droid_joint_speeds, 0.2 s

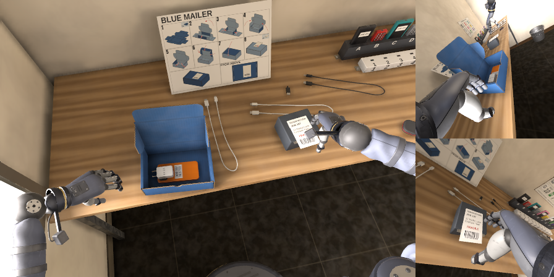R joints 68 81 -75 121 50 -71 70, 488 -392 938, 0 1 -100, 92 -40 0, 86, tips 15 -4 124, 21 98 125, 4 98 125, -13 98 122, -28 97 106. L joints 44 54 -35 83 109 -75 -63, 549 282 932, 7 -26 -96, -25 93 -26, 47, tips 15 -16 125, 21 -78 126, 4 -78 126, -12 -78 121, -28 -80 109. Torso joints 674. Base. Camera 216 93 1777, 42 -16 -89, -37 -93 -1

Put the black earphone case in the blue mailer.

[-0.14, 0.52, 0.06, -0.41, 0.27, 0.52, -0.43, 0.10, 0.000, 0.000, 0.000, 0.000, 0.000, 0.000, 0.000, 0.000, 0.000, 0.000, 0.000, 0.000, 0.000, 0.000, 0.000, 0.00, 0.00, 0.00, 0.00, 0.00, 0.00, 0.00, 0.51, 0.000, 0.000, 0.000, 0.000, 0.000, 0.000, 0.000, 0.000, 0.000, 0.000, 0.000, 0.000, 0.000, 0.000, 0.000, 0.000, 0.000, 0.000, 0.00]
